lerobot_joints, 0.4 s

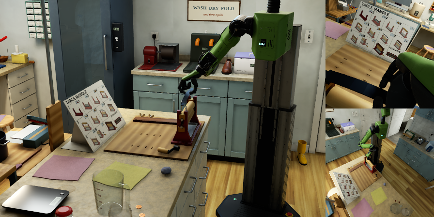R joints -13 38 140 -107 94, 369 -340 241, 26 7 -96, 29 -96 1, 11, tips 17 28 108, 18 62 109, 6 45 63, -10 43 55. Torso joints 901. Base. Camera 2181 571 889, -81 -48 -34, -50 86 -1
{"j1.pos": -12.8, "j2.pos": 38.2, "j3.pos": 140.1, "j4.pos": -107.3, "j5.pos": 94.2, "grip.pos": 11, "thumb_x.pos": 17.2, "thumb_y.pos": 28.2, "thumb_z.pos": 107.6, "index_x.pos": 17.6, "index_y.pos": 62.3, "index_z.pos": 109.0, "middle_x.pos": 6.3, "middle_y.pos": 45.4, "middle_z.pos": 62.5, "ring_x.pos": -9.9, "ring_y.pos": 42.8, "ring_z.pos": 55.3, "t1.pos": 901.2, "forward.pos": 0.0, "left.pos": 0.0, "turn_left.pos": 0.0}

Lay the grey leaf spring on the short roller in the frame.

{"j1.pos": -16.1, "j2.pos": 39.6, "j3.pos": 139.7, "j4.pos": -102.3, "j5.pos": 98.3, "grip.pos": 0, "thumb_x.pos": 16.9, "thumb_y.pos": 34.5, "thumb_z.pos": 103.5, "index_x.pos": 19.6, "index_y.pos": 50.5, "index_z.pos": 102.3, "middle_x.pos": 6.3, "middle_y.pos": 44.6, "middle_z.pos": 63.1, "ring_x.pos": -9.9, "ring_y.pos": 42.9, "ring_z.pos": 55.3, "t1.pos": 901.2, "forward.pos": 0.0, "left.pos": 0.0, "turn_left.pos": 0.0}
